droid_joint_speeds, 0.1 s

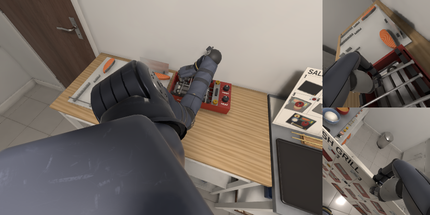R joints -4 124 7 125 93 -68 85, 417 -375 384, -16 14 -98, 73 -65 -21, 0, tips 15 39 125, 22 54 125, 5 50 126, -12 46 121, -27 50 109. L joints 27 11 41 80 -49 -110 88, 371 582 96, 0 0 -100, 82 -57 0, 0, tips 16 -39 125, 17 -54 126, 6 -44 64, -10 -42 57, -22 -41 52. Torso joints 846. Base. Head 73 56. Camera 72 67 696, 17 53 -83, 95 -30 0

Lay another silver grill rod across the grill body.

[-0.01, 0.00, 0.00, -0.01, 0.00, 0.00, 0.00, 1.00, 0.000, 0.000, 0.000, 0.000, 0.000, 0.000, 0.000, 0.000, 0.000, 0.000, 0.000, 0.000, 0.000, 0.000, 0.000, 0.03, 0.00, 0.02, -0.06, -0.03, -0.01, 0.08, 1.00, 0.000, 0.000, 0.000, 0.000, 0.000, 0.000, 0.000, 0.000, 0.000, 0.000, 0.000, 0.000, 0.000, 0.000, 0.000, 0.000, 0.000, 0.000, 0.00, 0.00, 0.00]
